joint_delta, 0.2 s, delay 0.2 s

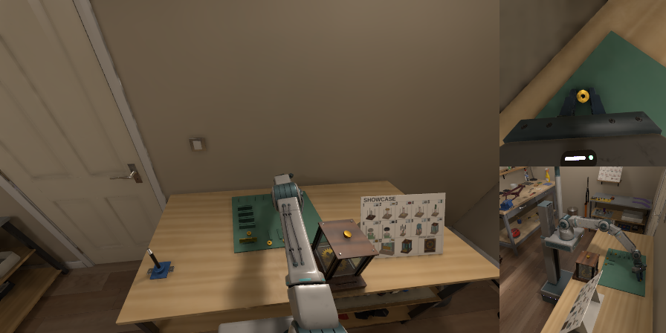R joints 2 76 -14 51 -9 31 -133, 819 -176 27, 37 -34 -86, -69 -73 -1, 23. Torso joints 599. Base. Camera 12 142 810, 83 -7 -55, -9 -100 0

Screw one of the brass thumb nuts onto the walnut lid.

R488467484563500478526488 B500500500
